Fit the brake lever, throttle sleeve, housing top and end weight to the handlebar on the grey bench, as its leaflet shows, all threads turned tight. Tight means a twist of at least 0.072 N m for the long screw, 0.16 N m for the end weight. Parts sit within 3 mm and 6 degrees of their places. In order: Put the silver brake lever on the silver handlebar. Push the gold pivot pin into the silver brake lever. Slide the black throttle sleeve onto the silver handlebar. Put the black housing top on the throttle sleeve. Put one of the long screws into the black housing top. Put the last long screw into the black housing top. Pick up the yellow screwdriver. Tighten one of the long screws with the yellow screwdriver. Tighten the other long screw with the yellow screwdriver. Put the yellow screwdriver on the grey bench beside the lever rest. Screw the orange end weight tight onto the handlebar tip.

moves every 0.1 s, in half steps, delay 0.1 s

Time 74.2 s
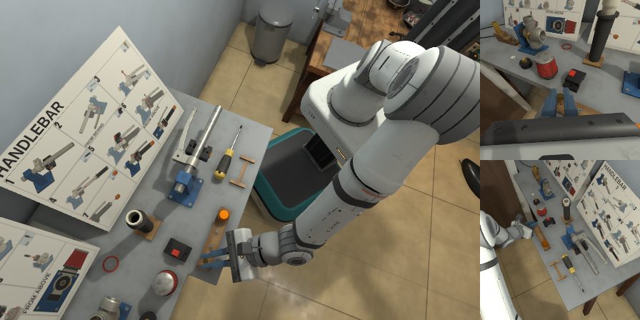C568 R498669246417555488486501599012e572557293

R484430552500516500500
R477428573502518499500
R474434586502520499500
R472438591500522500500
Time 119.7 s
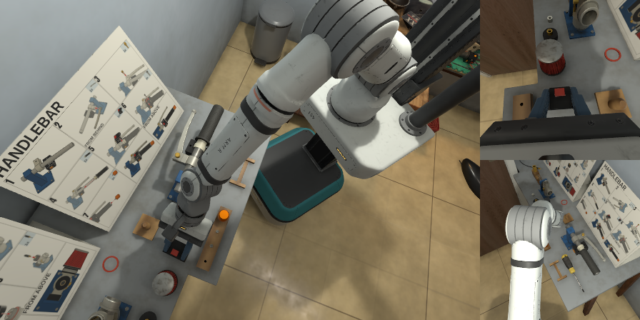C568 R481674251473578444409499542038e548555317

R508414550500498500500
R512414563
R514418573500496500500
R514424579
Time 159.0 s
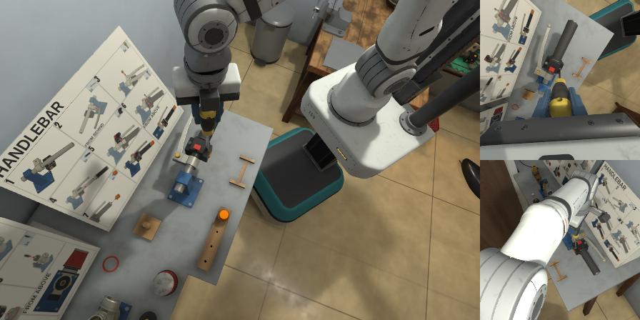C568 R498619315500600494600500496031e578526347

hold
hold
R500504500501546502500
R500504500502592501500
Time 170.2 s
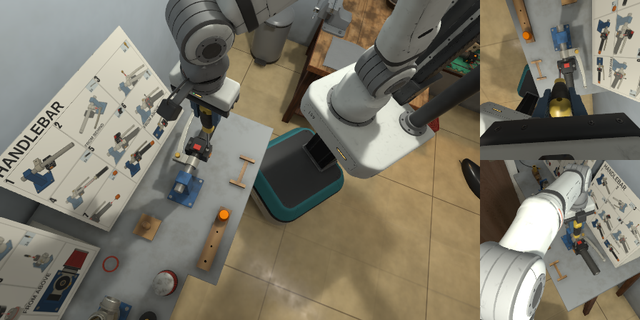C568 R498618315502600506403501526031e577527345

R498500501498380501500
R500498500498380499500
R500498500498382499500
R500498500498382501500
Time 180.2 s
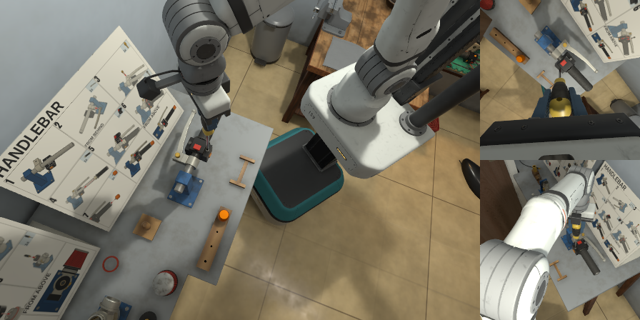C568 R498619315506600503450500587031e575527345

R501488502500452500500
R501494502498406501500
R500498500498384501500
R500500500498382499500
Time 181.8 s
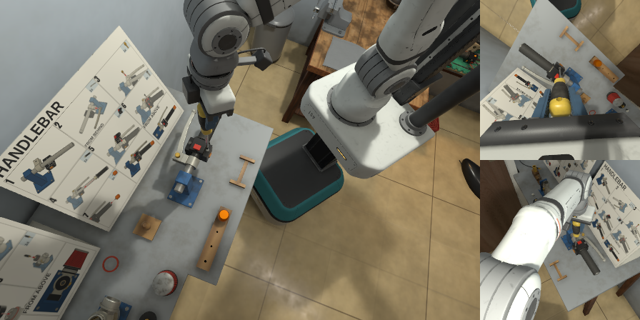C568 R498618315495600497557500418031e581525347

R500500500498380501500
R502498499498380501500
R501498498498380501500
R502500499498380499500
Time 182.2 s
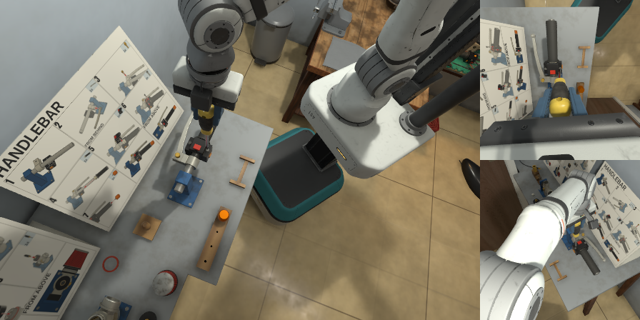C568 R498618314499600494600501493031e579525348

R502502501498380499500
R501504502498388501500
R500508500498430501500
R502512499500482500500
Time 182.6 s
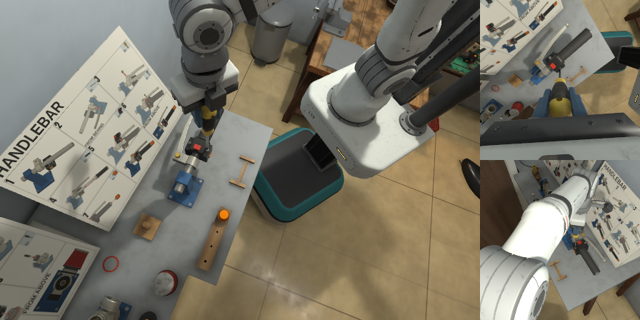C568 R498619314504600495578500563031e577526347

R500510500500540500500
R500506500501586502500
R498504501502608501500
R498504499502612499500
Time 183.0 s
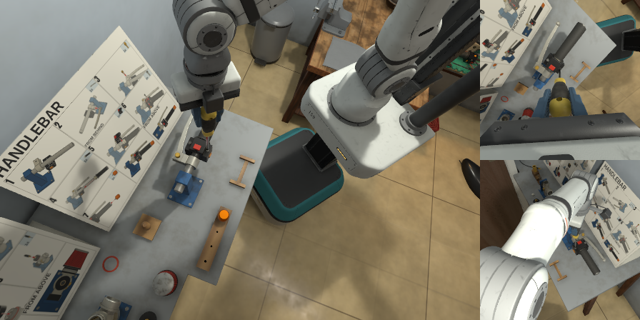C568 R498620314501600494599501516031e578526347

R498504501502612499500
R498504501502610501500
R498504501502612501500
R499504502502612499500
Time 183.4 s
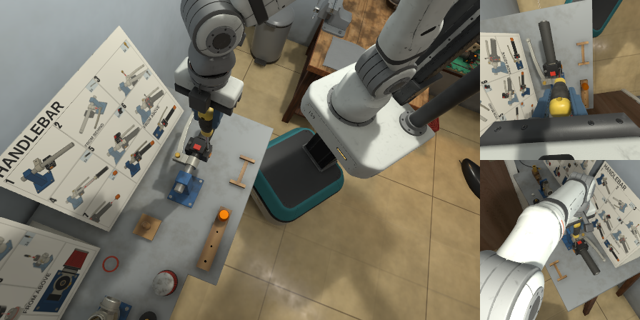C568 R498619314496600495579500439031e580525347

R499504502502612499500
R499504502502612501500
R499504502504612501500
R499504502502612499500
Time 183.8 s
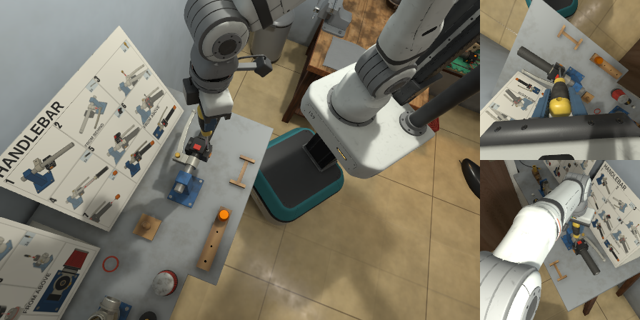C568 R497620315494600500510500400031e580525347

R499504502502610499500
R501504502502610501500
R502504501504612501500
R501504502502604501500
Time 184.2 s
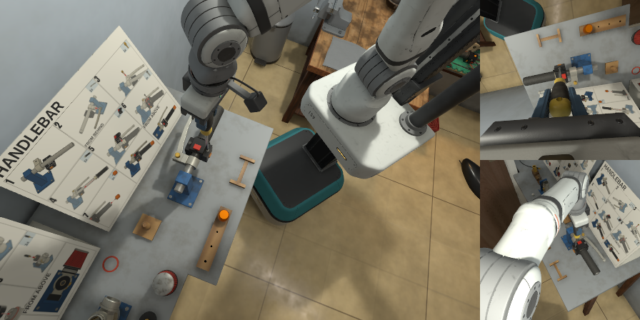C568 R497620315495600504435500424031e579526346

R501504502502566499500
R501504502500526500500
hold
hold
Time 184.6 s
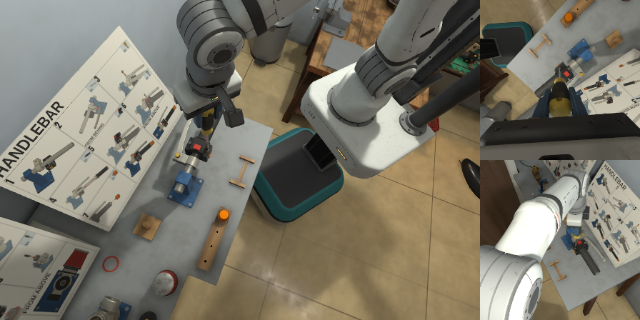C568 R497620315497600505416500446031e578526345

R500504500502544499500
R502504499502586499500
R502504499502602501500
R502504499502598501500
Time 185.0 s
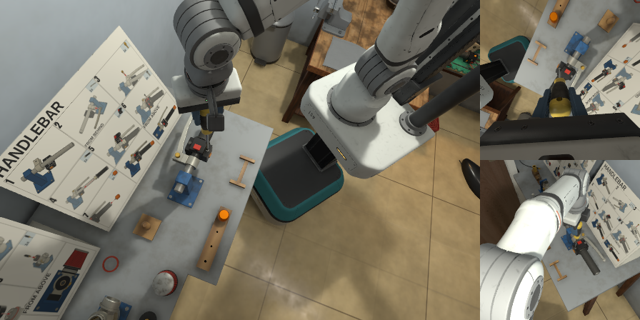C568 R498620315500600506400500493031e577527345

R500504500502564499500
hold
hold
hold
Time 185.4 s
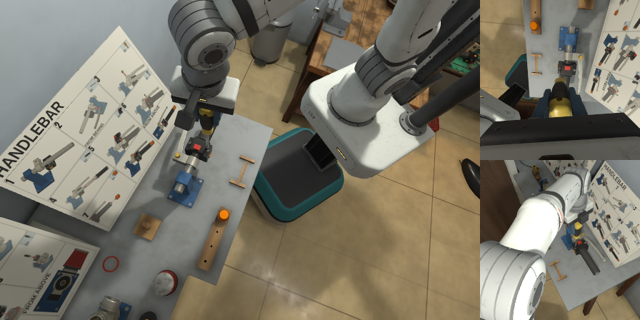C568 R498620315502600506402501520031e576527345

R502504499502544499500
R502504499502586501500
R502504499502602501500
R500504500502598499500
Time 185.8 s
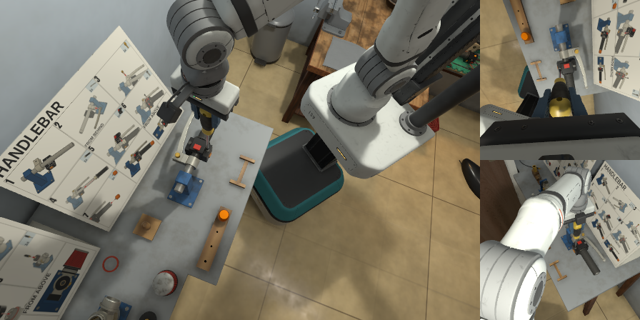C568 R498620315504600505423500564031e576527345

R500504500500564500500
hold
hold
hold
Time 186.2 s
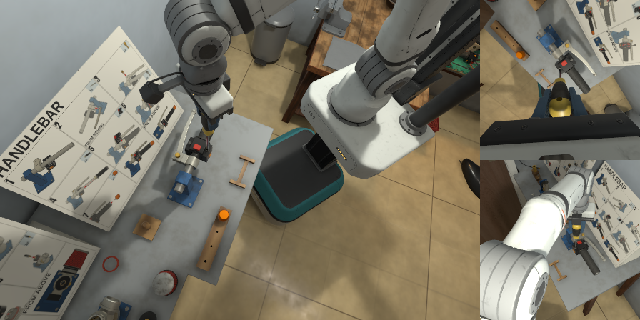C568 R498620315505600503443501582031e575527345

R500502500500498500500
R500498500500494500500
R500492500
R501482502500490500500
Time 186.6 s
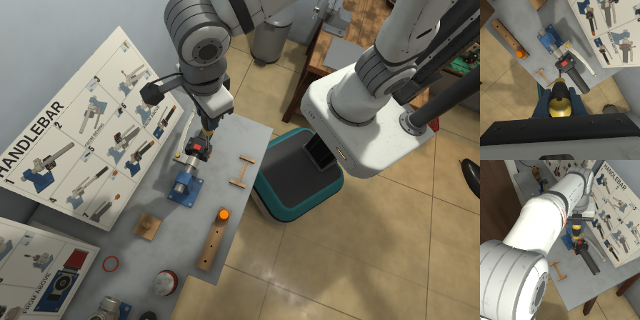C568 R498619315505600503440501580031e575527345

R501474502500450500500
R501474502498406501500
R498480501498386499500
R498486501498384499500
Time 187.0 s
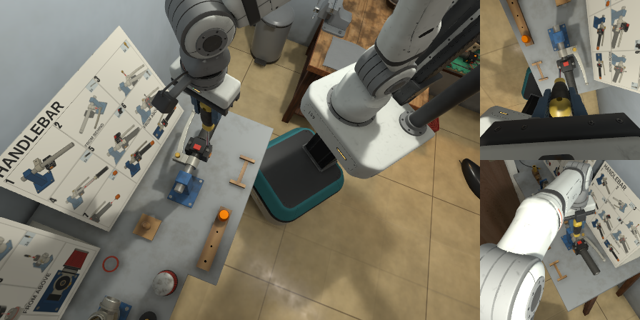C568 R498614315502600506403501525031e578526345

R498492501498382501500
R498496501498382501500
R496498501498382499500
R492500500498382499500
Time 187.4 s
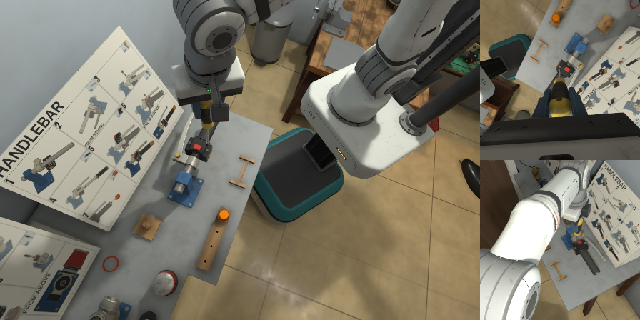C568 R497613315497600505419501441031e580525346

R488500501498382501500
R487498504498380501500
R485498504498380501500
R483500505498382501500
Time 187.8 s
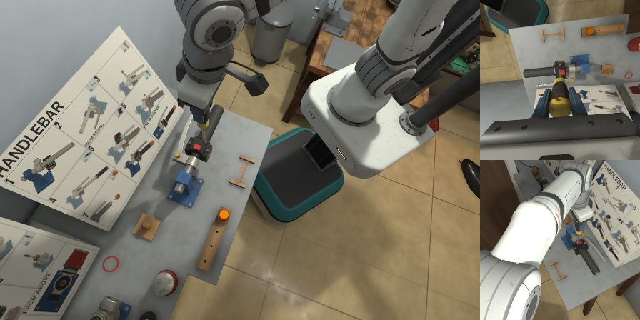C568 R494613316494600501483500401031e580525347

R483500505498382501500
R483498505500382500500
R483498507500382500500
R483500507498380499500
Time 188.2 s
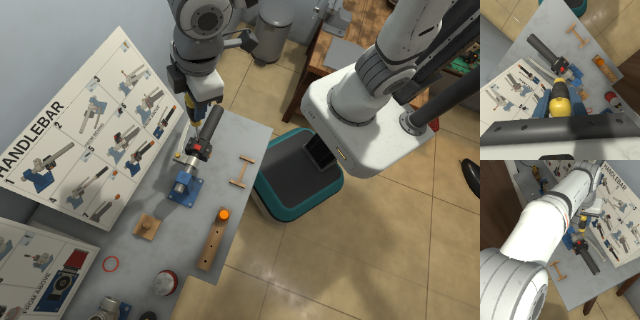C568 R491613317495600497565501424031e577526348

R483500505498380499500
R485500506498382501500
R489498505498382501500
R493498504498382501500
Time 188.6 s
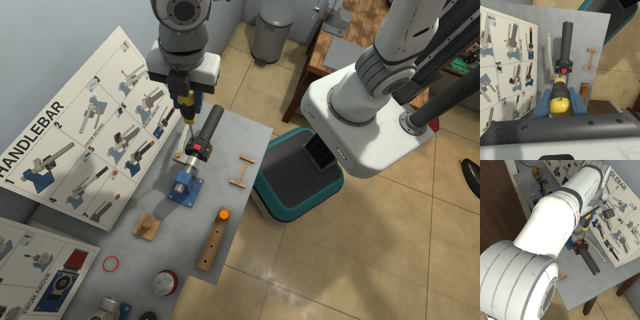C568 R488613318500600494600500501031e573528348

R493502504498380501500
R497504503498380501500
R499504502498382501500
R501506504498382499500
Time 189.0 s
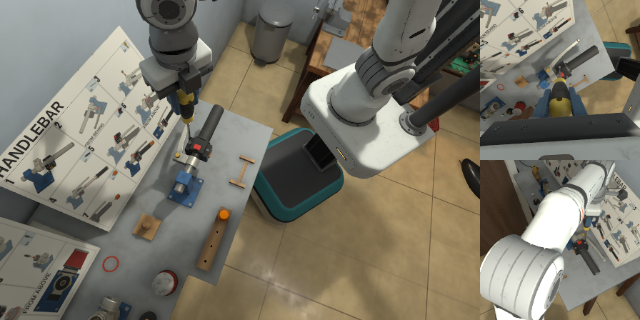C568 R487614319505600497553500585031e570530347

R501508504498382499500
R501506502498390501500
R502502499498430501500
R502500499498474501500
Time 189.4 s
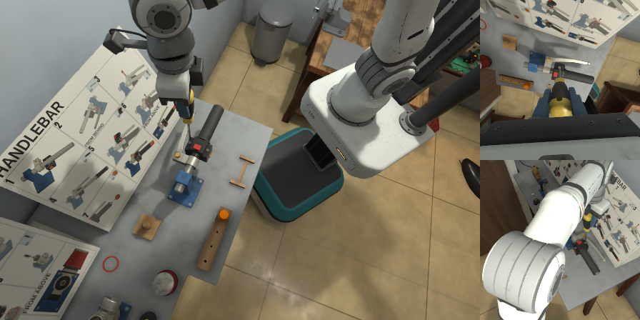C568 R487615319506600500494500600031e568530346

R500500500500496500500
hold
R500500500500500500500
R499508502
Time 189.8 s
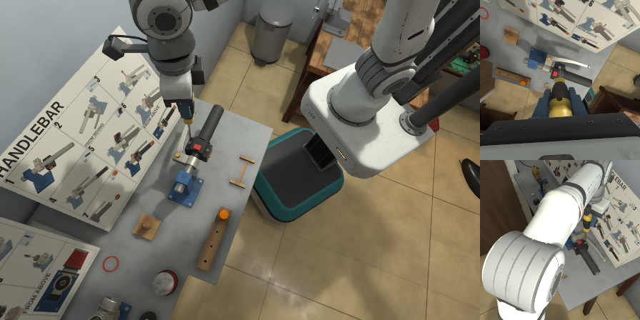C568 R487615319506600500492500600031e568530346

R499516502
R500516500
R500514500500508500500
R502508499500546500500
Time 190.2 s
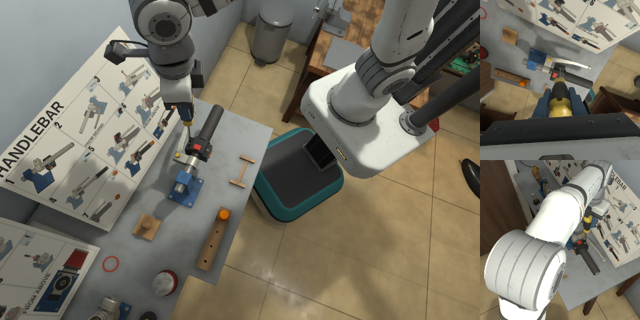C568 R487619320506600500494501600031e567531346

R500504500502588499500
R499504498502608499500
R499504498502614499500
R499504498502614501500
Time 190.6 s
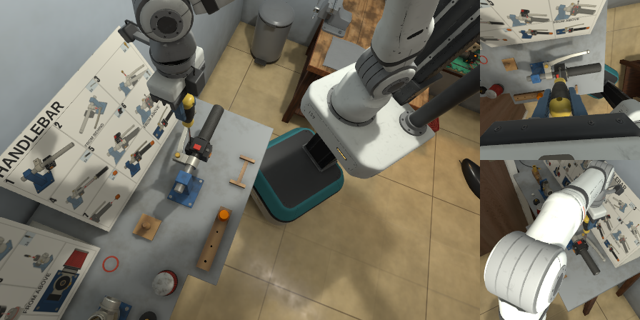C568 R487619319505600495562501579031e568530346

R498504499502614499500
R498504499502614499500
R498502501502614499500
R498502501502614499500
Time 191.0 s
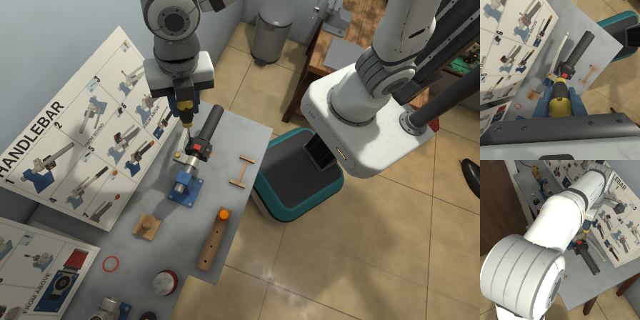C568 R486619319499600493600501496031e570529347

R498502501502614499500
R498502501504612499500
R498502501504612499500
R499504502502612499500
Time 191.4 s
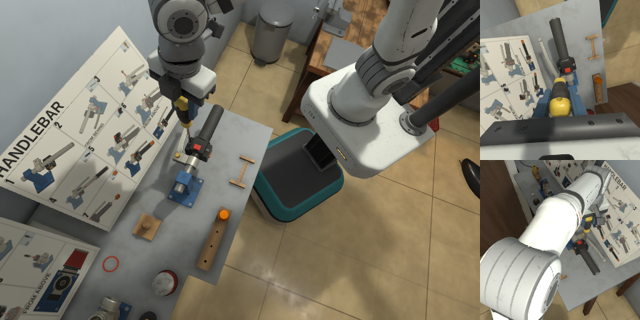C568 R486619319495600496564500423031e572529347

R499504502502614499500
R499504502502614499500
R499502502504612499500
R501502502502612501500
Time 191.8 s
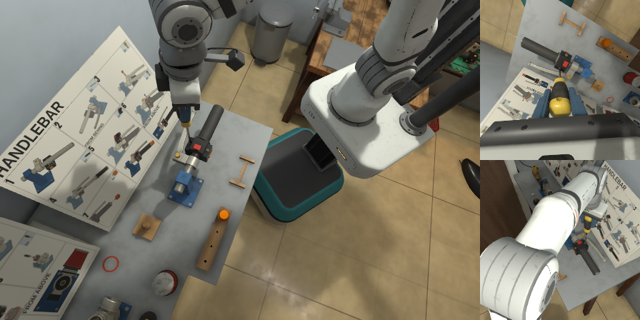C568 R485619319494600500496500400031e572529346

R501502504502612501500
R501502504502612499500
R499502502502614499500
R501502502504614499500
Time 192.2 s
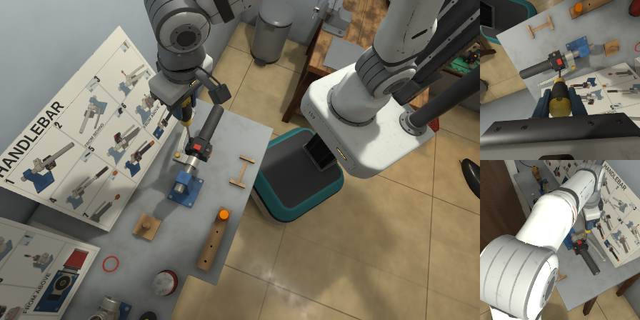C568 R486619320497600505423500436031e570529345

R502502501502612501500
R502502501502612501500
R502502501502614499500
R500502500502614499500
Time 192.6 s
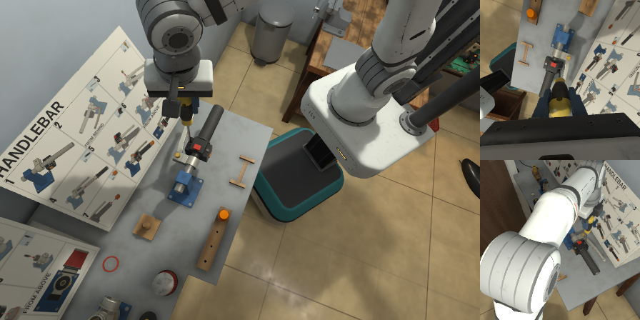C568 R486619320501600506401501515031e568530345

R502502499502612501500
R502502499502612501500
R502502499502606499500
R500502500502566499500
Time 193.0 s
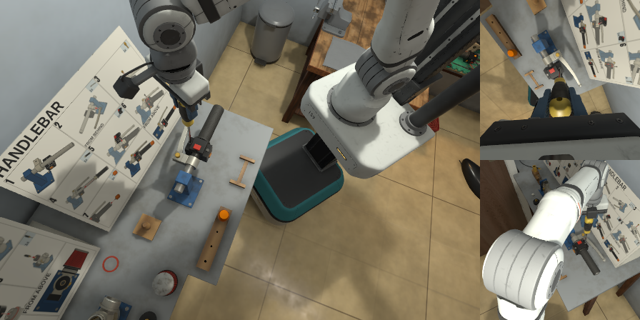C568 R486619320505600503443501582031e567531345

R500502500502524499500
hold
hold
R501494502
R500486500500492500500
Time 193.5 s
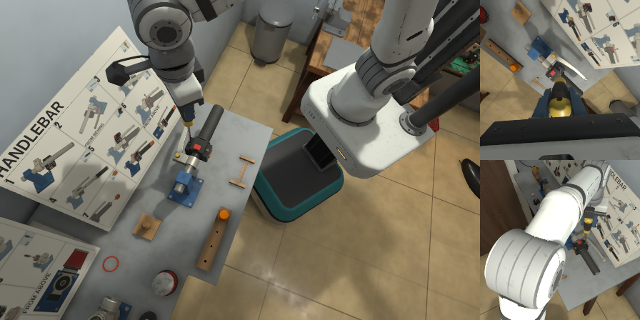C568 R486619320506600502453501588031e567531345

R501486502500450500500
R500494500498406501500
R498498501498386501500
R498498501498384501500
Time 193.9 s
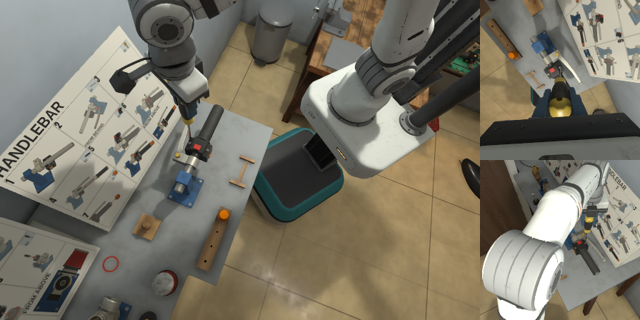C568 R486617320503600505412500548031e568531345

R498498501498384501500
R498500501498384499500
R498502501498384499500
R498504501498390501500
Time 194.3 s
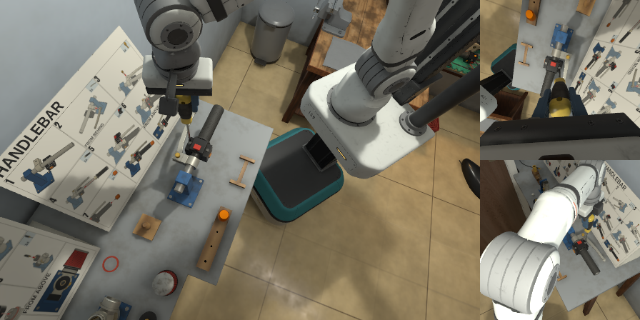C568 R486617320499600506403501475031e570530345

R500508500498430501500
R500512500500482500500
R500510500502544499500
R501504502502592499500
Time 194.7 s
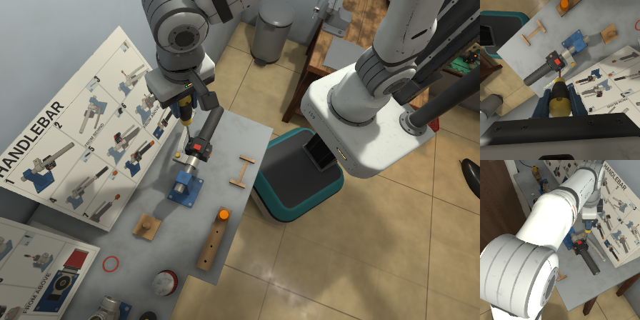C568 R486619320497600505418500443031e570530345

R502502501502614499500
R502502501502620499500
R502502499504620501500
R502502499504620501500
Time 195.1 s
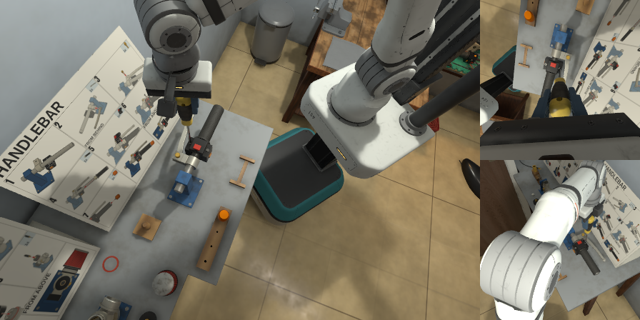C568 R486619320502600506402501521031e568531345

R502502499502620501500
R502502499502612501500
R500502500502570499500
R500502500500526500500
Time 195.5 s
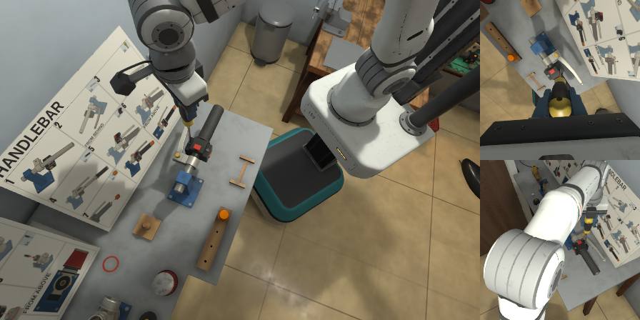C568 R487619320506600503448501586031e567531345

hold
hold
R500494500
R500486500500492500500
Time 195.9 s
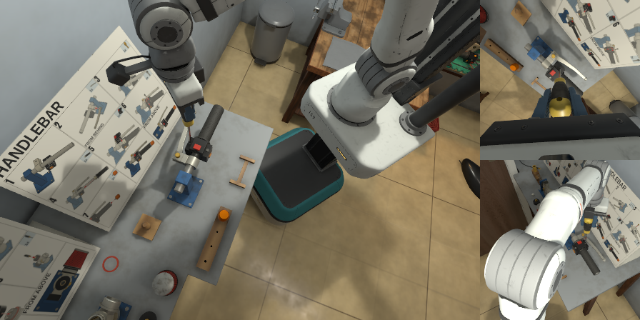C568 R487619320506600502452501588031e567531345

R500486500500450500500
R499494502498406501500
R496498501498386501500
R498498501498382501500
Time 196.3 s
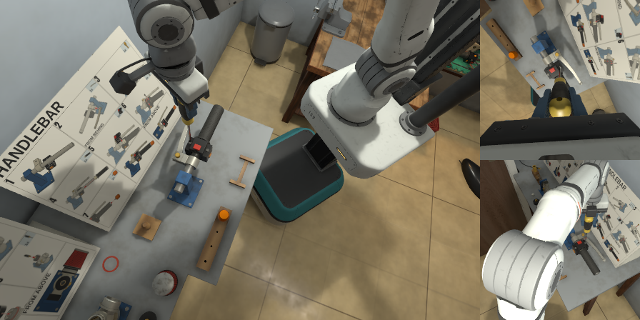C568 R486617320504600505418500557031e568531345

R500498500498380501500
R498500501498380499500
R498500501498382499500
R498500499498382501500
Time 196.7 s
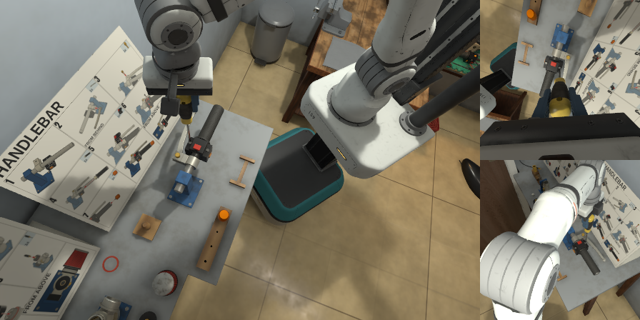C568 R486617320499600506404501473031e570530345

R499498498498380501500
R499498498498380499500
R499498498498380499500
R500500500498380501500
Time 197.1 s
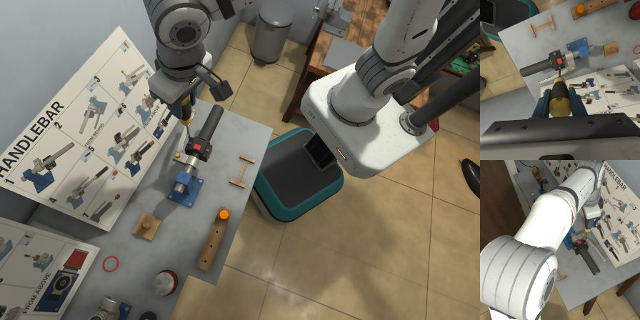C568 R485617320495600503460500408031e572529346

R502500499498380501500
R501498498498380501500
R501498498498380501500
R502500499498380501500
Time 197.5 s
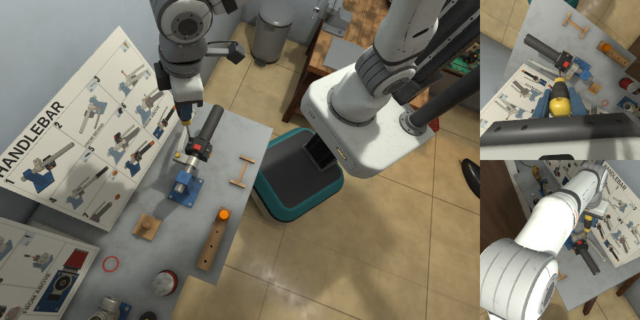C568 R486617319494600497546500411031e573528347

R502500499498380501500
R502500499500380500500
R502498499500380500500
R502498499498380499500
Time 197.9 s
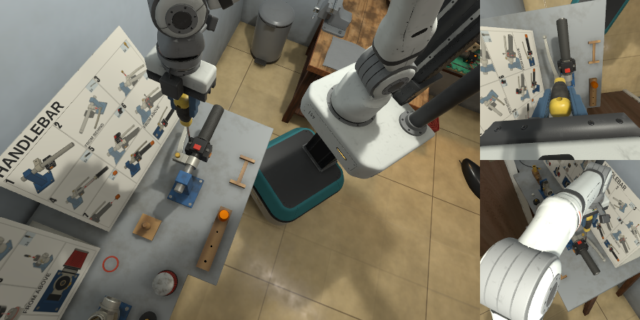C568 R486617319498600494598501480031e571529347

R502500501498382499500
R501504502498390501500
R502510501498430501500
R502512499500482500500
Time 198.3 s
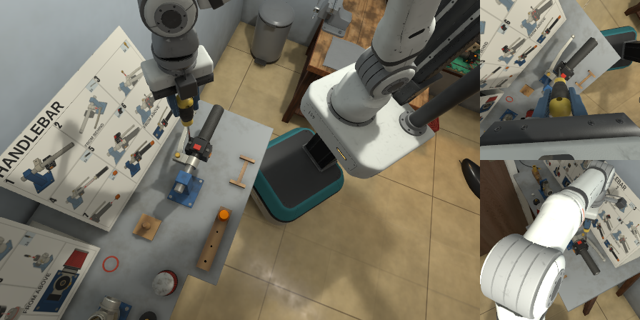C568 R486618319503600495581500558031e569530347

R500508500500544500500
R498504501502592501500
R498502501502616501500
R498502501504622499500
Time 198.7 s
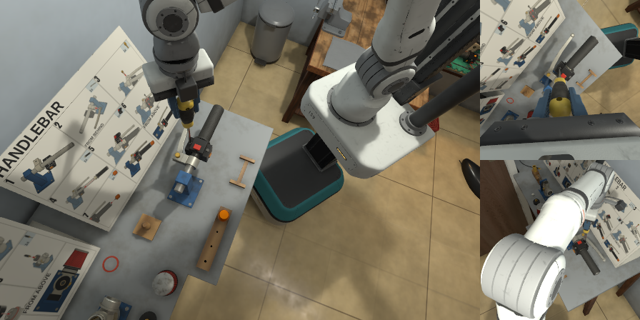C568 R486619319501600493598501521031e570529347

R496502501504620499500
R498502501504618499500
R499504502502620501500
R499504502502620501500
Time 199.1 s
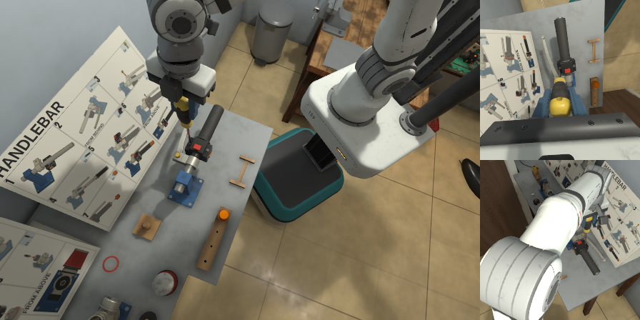C568 R486619319495600496570500429031e572528347

R499504502502620499500
R499504502504620499500
R499504502504620499500
R501502504502620499500
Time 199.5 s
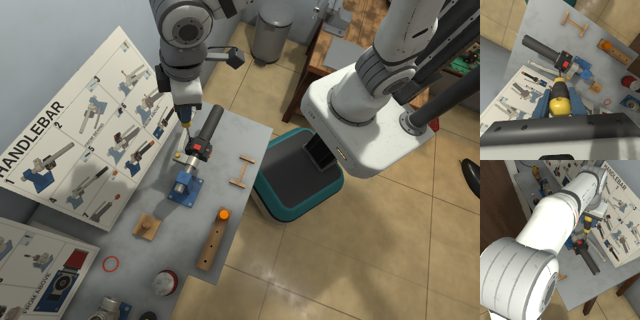C568 R486619319494600500500500400031e572529346

R501502504502620499500
R501502502502618499500
R501502502502618499500
R502502501502620501500
